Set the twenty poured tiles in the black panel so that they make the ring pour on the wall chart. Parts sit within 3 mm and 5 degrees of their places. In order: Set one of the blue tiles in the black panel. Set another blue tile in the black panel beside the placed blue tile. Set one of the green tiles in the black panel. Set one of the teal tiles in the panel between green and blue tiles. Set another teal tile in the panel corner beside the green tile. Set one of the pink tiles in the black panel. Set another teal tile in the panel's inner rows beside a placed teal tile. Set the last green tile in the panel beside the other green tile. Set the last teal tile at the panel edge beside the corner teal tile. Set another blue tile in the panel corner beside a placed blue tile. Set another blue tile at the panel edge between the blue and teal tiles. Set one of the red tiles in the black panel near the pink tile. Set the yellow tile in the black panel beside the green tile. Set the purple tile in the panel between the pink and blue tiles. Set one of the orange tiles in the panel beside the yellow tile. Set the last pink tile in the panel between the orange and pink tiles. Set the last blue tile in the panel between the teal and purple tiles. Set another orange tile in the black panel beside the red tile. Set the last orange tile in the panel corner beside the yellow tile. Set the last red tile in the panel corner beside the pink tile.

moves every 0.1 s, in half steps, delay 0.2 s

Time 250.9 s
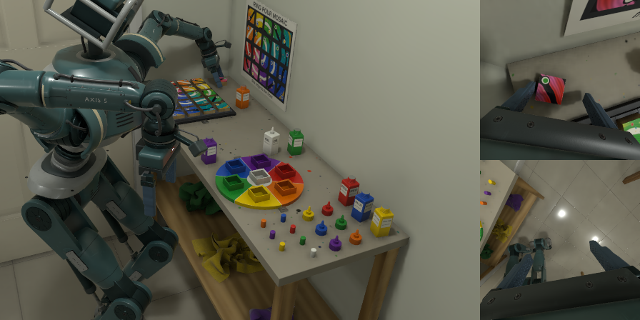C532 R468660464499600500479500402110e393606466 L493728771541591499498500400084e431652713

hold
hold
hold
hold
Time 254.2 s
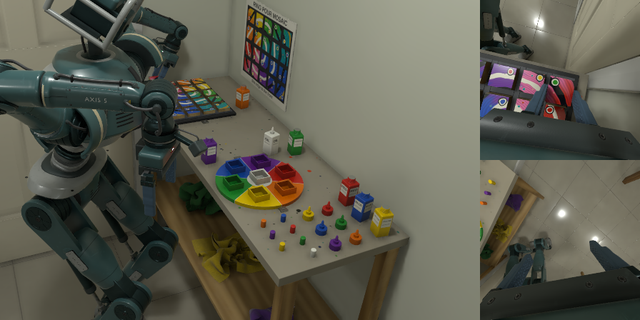C532 R468660464499600500479500402110e393606466 L427718740464591482456500590047e396636704

hold
L500500502
hold
L500500500
hold
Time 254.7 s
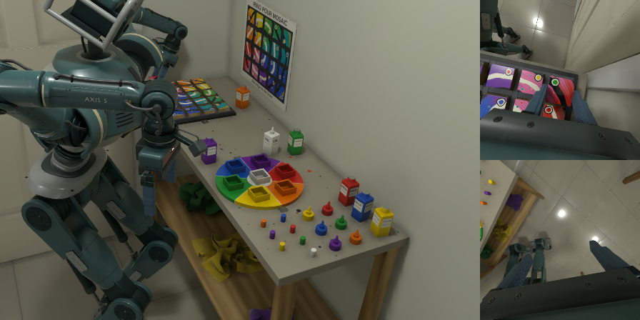C532 R468660464499600500479500402110e393606466 L427718740464591482456500590047e396637704

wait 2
L498516498
L498530498500498502500
L498532498e504520507
L500526500500500500500e499518504
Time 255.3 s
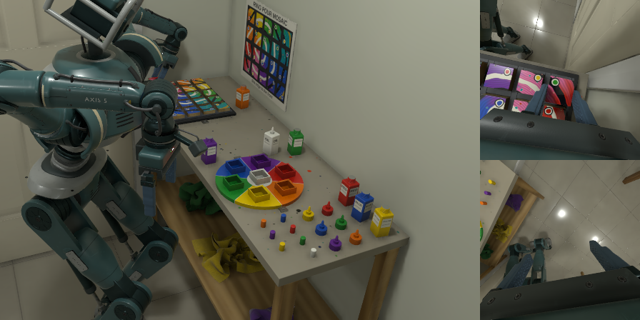C532 R468660464499600500479500402110e393606466 L427721740464591482455500590047e397638705

L500518500e503508504
L500514500e502504502
hold
L500504500500500500510
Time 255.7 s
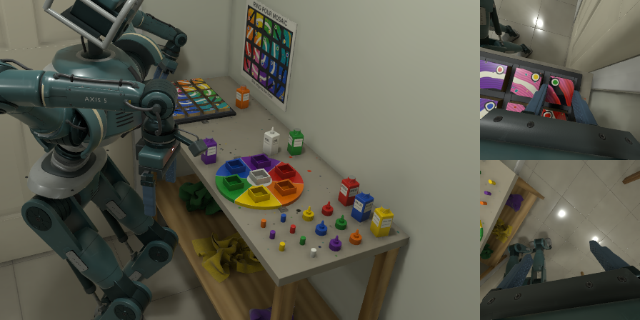C532 R468660464499600500479500402110e393606466 L427726740464591482455500590047e397640706

L500502500500500500506
hold
hold
hold
L500500500
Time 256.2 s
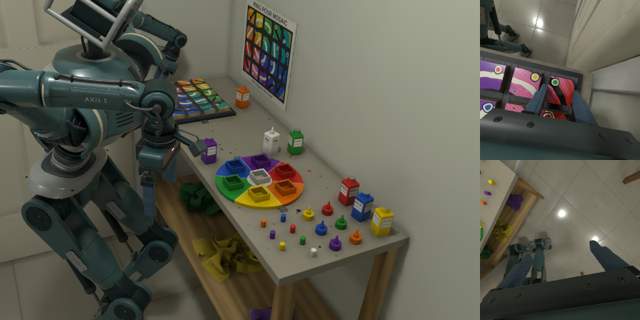C532 R468660464499600500479500402110e393606466 L427726740464591482456500590050e397640706

hold
hold
L500486500
L500470500500500500517
L502444500
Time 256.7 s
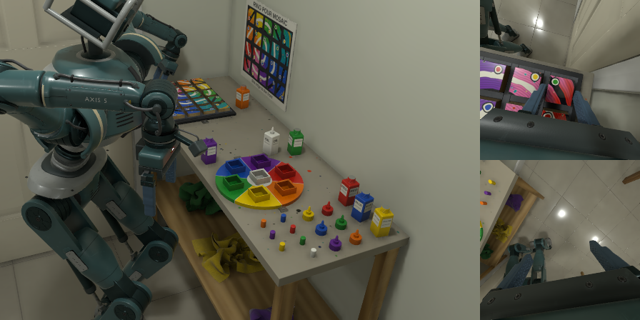C532 R468660464499600500479500402110e393606466 L427725740464591482456500590053e397640706

L506420499502500498500
L512402498505500493500
L520398496506500489500
L536402497510500478500
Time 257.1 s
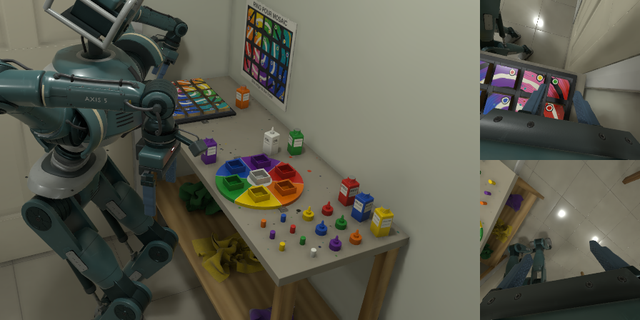C532 R468660464499600500479500402110e393606466 L428709740466592483456500590053e393634702

L554414495516500468500
L564448493518500461500
L564484493518500459500
L546510495512500471500
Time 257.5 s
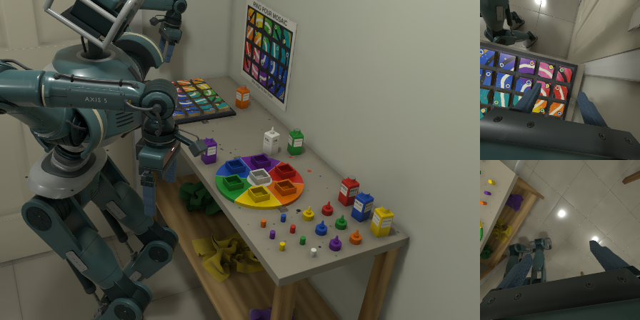C532 R468660463499600500479500402110e393606466 L438692739486599494456499590070e387630697

L522520497507500486500
L508516500
hold
hold
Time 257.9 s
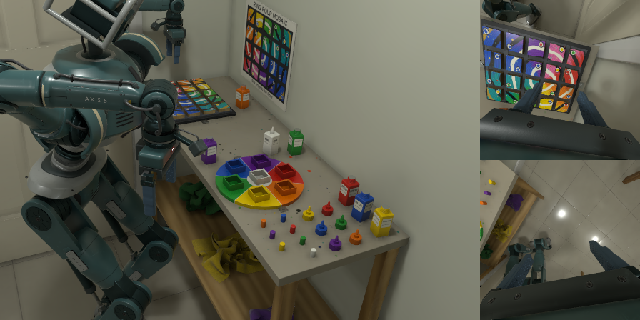C532 R468660464499600500479500402110e393606466 L444694738500600500456500590070e383633696

hold
hold
hold
hold
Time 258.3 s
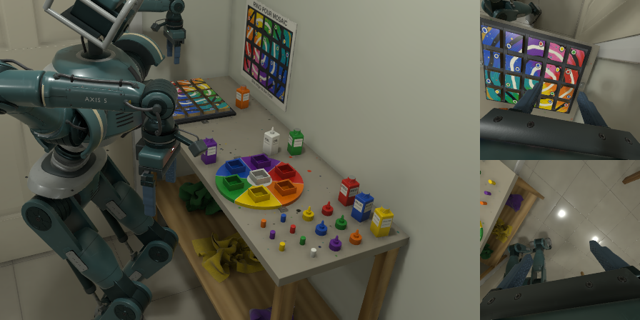C532 R468660464499600500479500402110e393606466 L444694738500600500456500590070e383633696

hold
hold
hold
hold
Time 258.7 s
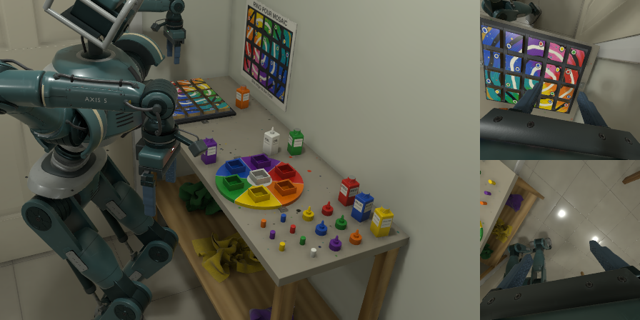C532 R468660464499600500479500402110e393606466 L444694738500600500456500590070e383633696

done
